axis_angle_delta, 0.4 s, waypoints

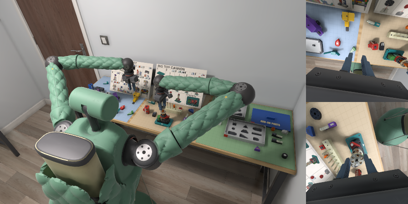R 561 -143 154, 0 -1 -100, -97 22 0, 40. L 637 122 211, 0 0 -100, -16 -99 0, 27. Camera -435 -554 1058, 71 34 -62, 36 -93 -10

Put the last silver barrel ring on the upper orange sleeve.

right position: 0.0 0.0 -1.1; rotation: 0.42 -0.89 0.20 0.1; gripper: 3.4
left position: 0.0 0.0 0.0
